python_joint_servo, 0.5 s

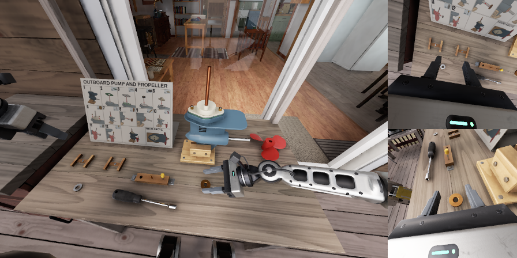R joints 57 51 -101 112 -60 17 -73, 325 -21 44, 2 87 -50, 100 -2 0, 60. L joints 124 106 -108 124 -96 87 18, 337 441 233, 35 0 -94, 0 -100 0, 52. Torso joints 374. Base. Head 5 45. Camera 121 7 510, 71 6 -71, 9 -100 0
right.servo_j([1.003, 0.885, -1.761, 1.947, -1.051, 0.305, -1.275])
right.gripper.move(0.060)
left.servo_j([2.156, 1.857, -1.891, 2.166, -1.678, 1.527, 0.323])
left.gripper.move(0.052)
torso.move(0.374)
base.move(0.000, 0.000, 0.000)
head.move(0.089, 0.783)

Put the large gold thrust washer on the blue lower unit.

right.servo_j([0.939, 0.859, -1.716, 1.889, -1.024, 0.333, -1.345])
left.servo_j([2.155, 1.853, -1.892, 2.164, -1.678, 1.527, 0.322])
